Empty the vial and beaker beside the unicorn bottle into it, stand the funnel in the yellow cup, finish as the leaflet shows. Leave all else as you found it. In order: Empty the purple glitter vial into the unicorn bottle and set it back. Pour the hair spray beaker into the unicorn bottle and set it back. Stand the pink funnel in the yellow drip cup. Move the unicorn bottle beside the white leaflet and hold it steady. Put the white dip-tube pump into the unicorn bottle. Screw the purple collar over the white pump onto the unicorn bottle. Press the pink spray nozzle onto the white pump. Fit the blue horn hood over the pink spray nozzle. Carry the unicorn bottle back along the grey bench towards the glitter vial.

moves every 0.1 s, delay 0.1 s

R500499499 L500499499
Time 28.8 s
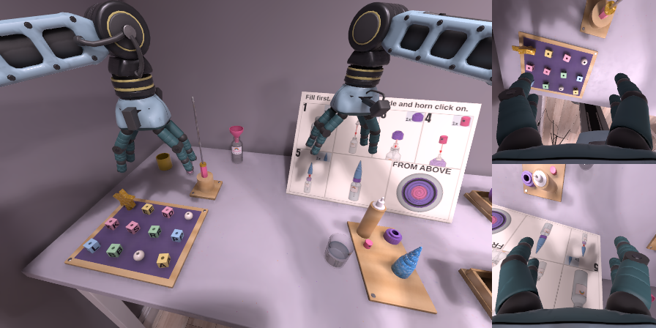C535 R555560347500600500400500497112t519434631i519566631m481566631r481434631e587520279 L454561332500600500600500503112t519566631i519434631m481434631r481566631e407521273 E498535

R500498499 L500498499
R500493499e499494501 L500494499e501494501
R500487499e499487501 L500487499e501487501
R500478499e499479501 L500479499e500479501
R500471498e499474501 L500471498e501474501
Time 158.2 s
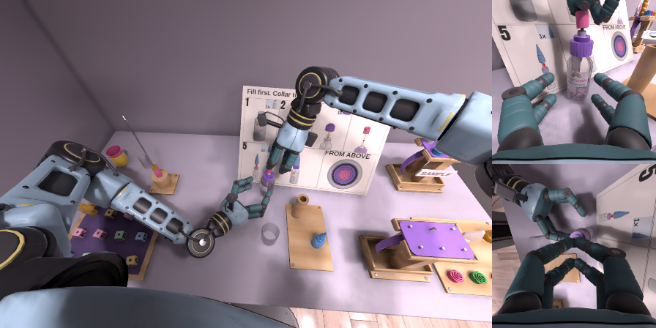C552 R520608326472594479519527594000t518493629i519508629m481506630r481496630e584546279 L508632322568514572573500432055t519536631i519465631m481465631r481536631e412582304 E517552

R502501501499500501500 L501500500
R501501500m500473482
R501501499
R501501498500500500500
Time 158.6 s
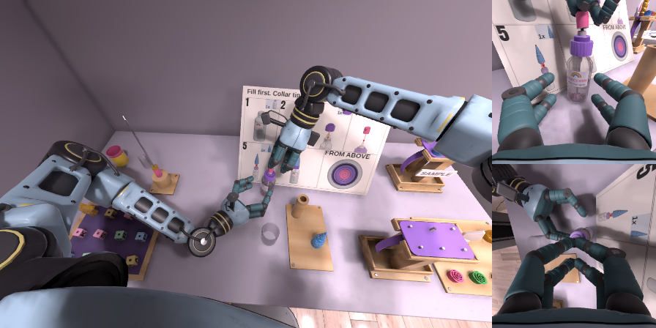C552 R521608327469593478519529594000t518493629i519508629m481506630r481496630e584547279 L509632322568514572573500432055t519536631i519465631m481464631r481536631e412582304 E517552

hold
hold
R501490498r500527481 L505498497501500499500t500502500i500497500m500498500r500502500
R503480495501499498500t500507496i500485492m500484490r500517489 L509497496503500498500
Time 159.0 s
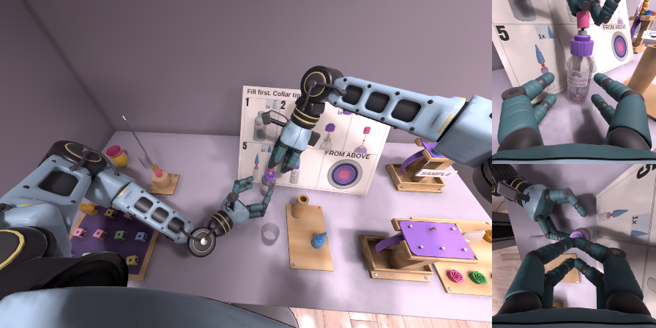C552 R521608327469592478519529594000t518493629i519508629m481506630r481496630e584548279 L509632322568514572573500432055t519536631i519465631m481464631r481536631e412582304 E517552

R511479484502498496500t500491501i500505500m500505499r500494499 L513498500i500498500m500498500r500502500
R522486471504496493500t500480502i500519502m500521501r500478501 L514499505i500500501m500499500r500501500
R534499455507494491500t500478502i500523502m500522501r500476501e539480474 L514500509i500501500
R542509444509493488500t500485501i500518502 L513501510t500499500m500501500r500499500
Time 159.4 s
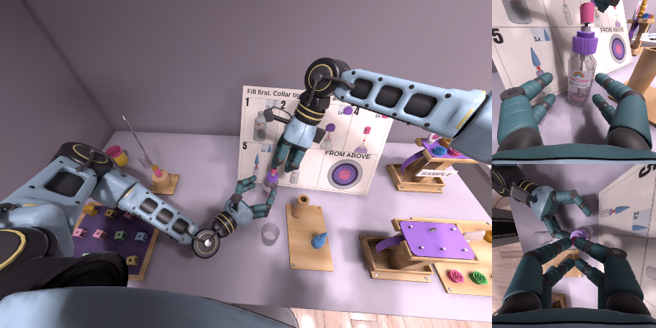C552 R524603324473594479518526595009t518486630i519511629m481511629r481491630e588544276 L512632322568511573573500432059t519538631i519462631m481463631r481537631e415584305 E517552

R547515436511492487500 L509501508t500495499i500508499m500508499r500492499
R548519432511492487500t500499500i500503500m500503500 L506500506t500489499i500516498m500517498r500483498
R548522432511492487500 Lt500482497i500526494m500527494r500473494
R545523436510493488500 L502500501t500476494i500533489m500533489r500467489
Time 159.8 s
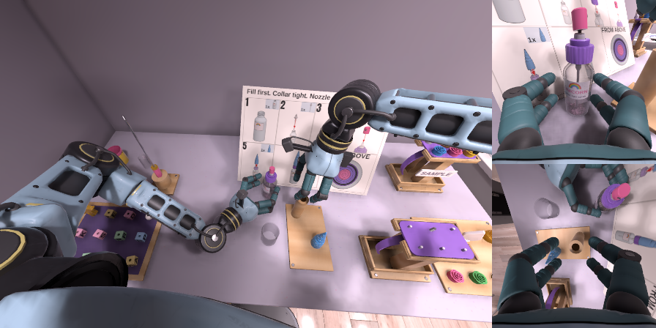C552 R538607307486598489513513598041t518471631i519528631m481528631r481472631e603538264 L515632325568510573573500432048t519533630i519469631m481469630r481531631e417584306 E517552

R536524446509494490500e528500462 Lt500480494i500528489m500529489r500470488
R527522459506495492500 Li500528489r500470488
R516516474
hold
